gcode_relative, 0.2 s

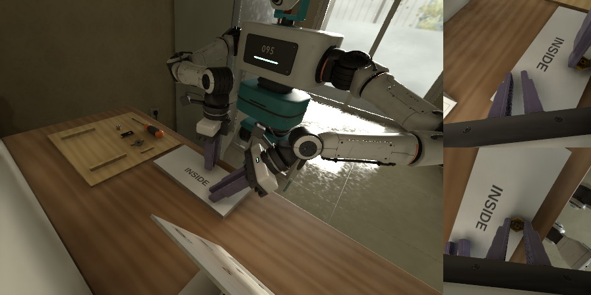R 429 71 38, -2 0 -100, -91 -42 2, 25. L 501 172 34, 51 -48 -71, -69 -72 0, 16. Base. Camera 773 419 438, -61 -55 -57, -72 68 11

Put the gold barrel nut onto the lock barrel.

T1 G91 G1 X0.5 Y0.5 Z-0.3 A-0.5 B-0.1 C-13.0 S36.6
T2 G91 G1 X0.0 Y0.0 Z0.0 A0.0 B0.0 C0.0 S16.2
